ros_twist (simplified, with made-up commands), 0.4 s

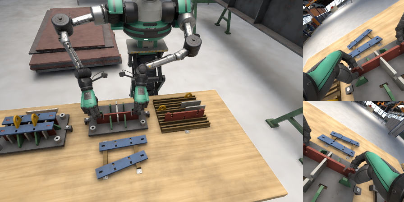R 515 -350 88, 8 16 -98, 100 0 8, 17, tips 15 31 125, 23 63 125, 7 63 125, -10 41 63, -21 39 58. L 515 -152 87, 7 -17 -98, -100 1 -7, 17, tips 15 -30 124, 24 -63 126, 7 -62 125, -10 -42 63, -22 -39 58. Base. Camera 1193 -227 794, -71 17 -68, 19 98 4

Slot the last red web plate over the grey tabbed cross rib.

right_twist: {linear: {x: 0.017, y: 0.140, z: 0.090}, angular: {x: 0.00, y: 0.00, z: 0.00}}
right_gripper: {position: 0.018}
right_thumb: {thumb_x: 0.000, thumb_y: 0.000, thumb_z: 0.000}
right_index: {index_x: 0.000, index_y: 0.000, index_z: 0.000}
right_middle: {middle_x: 0.000, middle_y: 0.000, middle_z: 0.000}
right_ring: {ring_x: 0.000, ring_y: 0.001, ring_z: 0.008}
right_little: {little_x: 0.000, little_y: -0.001, little_z: 0.003}
left_twist: {linear: {x: 0.016, y: 0.139, z: 0.093}, angular: {x: 0.00, y: 0.00, z: 0.00}}
left_gripper: {position: 0.017}
left_thumb: {thumb_x: 0.000, thumb_y: 0.000, thumb_z: 0.000}
left_index: {index_x: 0.000, index_y: 0.000, index_z: 0.000}
left_middle: {middle_x: 0.000, middle_y: 0.000, middle_z: 0.000}
left_ring: {ring_x: 0.000, ring_y: 0.003, ring_z: 0.004}
left_little: {little_x: 0.002, little_y: 0.000, little_z: 0.003}
cmd_vel: {linear: {x: 0.000, y: 0.000}, angular: {z: 0.000}}
